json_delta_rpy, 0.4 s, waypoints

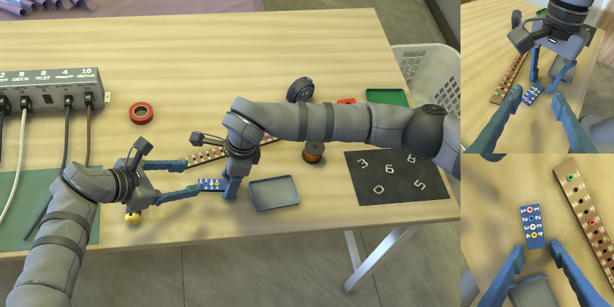R 588 37 17, 5 7 -100, 86 -50 0, 42. L 604 141 107, 1 -82 -58, -100 -1 -1, 50. Camera 175 340 942, 44 -31 -84, -52 -86 5

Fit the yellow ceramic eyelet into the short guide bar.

{"right": {"position": {"x": -2.7, "y": -4.9, "z": 20.0}, "rotation": {"roll": 0.2, "pitch": 0.2, "yaw": 0.3}}, "left": {"position": {"x": -0.1, "y": 12.2, "z": 11.9}, "rotation": {"roll": -0.2, "pitch": 0.3, "yaw": -0.4}}}
